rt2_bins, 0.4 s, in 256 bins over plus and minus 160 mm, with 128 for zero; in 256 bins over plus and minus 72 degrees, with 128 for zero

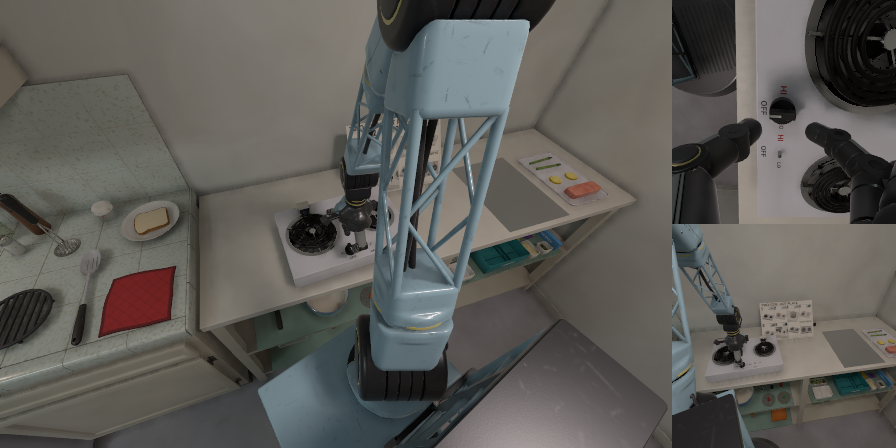R 424 -177 137, 3 0 -100, 98 -21 3, 46, tips 0 -36 175, 30 124 158, 0 33 178, -30 123 158. Camera 6 160 841, 54 -36 -76, -55 -83 0

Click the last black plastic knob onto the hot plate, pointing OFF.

0 118 80 181 116 121 147 178 128 128 128 128 128 128 128 128 128 128 129 127
